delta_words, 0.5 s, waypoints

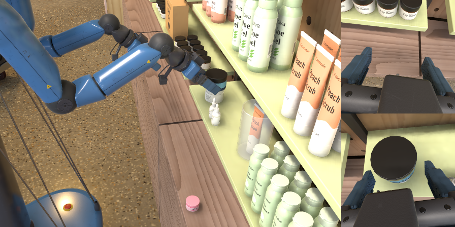R 129 605 1017, 69 69 24, 33 0 -94, 94. L -54 644 1243, 73 68 7, 10 -1 -100, 94. Camera 1664, 0 59 81, 100 -1 0

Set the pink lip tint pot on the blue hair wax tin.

R left 90 down 10 near 66 cw 2 L left 1
